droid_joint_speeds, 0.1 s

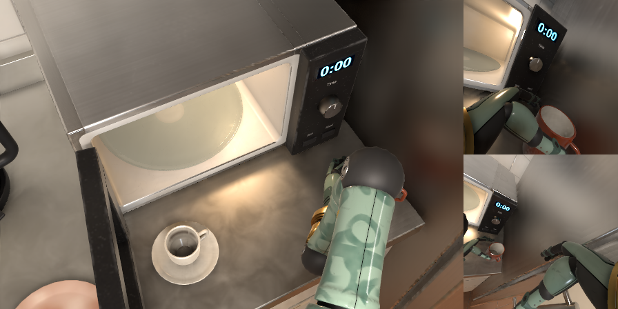R joints 151 5 84 80 114 91 -106, 340 30 339, 0 0 -100, 100 0 0, 81, tips 13 -10 103, 18 89 104, 3 90 105. L joints 107 0 -8 121 -10 90 83, 461 169 49, 68 -66 -33, -70 -72 0, 81, tips 13 9 104, 18 -86 105, 3 -88 105. Torso joints 762. Camera -44 255 823, 52 17 -84, 32 -95 0

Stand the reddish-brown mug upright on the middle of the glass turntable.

[0.00, -0.01, 0.00, 0.02, 0.00, -0.01, 0.02, 0.00, 0.000, 0.000, 0.000, 0.000, 0.000, 0.000, 0.000, 0.000, 0.000, -0.22, -0.04, 0.17, -0.39, 0.14, -0.19, -0.10, 0.00, 0.000, 0.000, 0.000, 0.000, 0.000, 0.000, 0.000, 0.000, 0.000, 0.004]
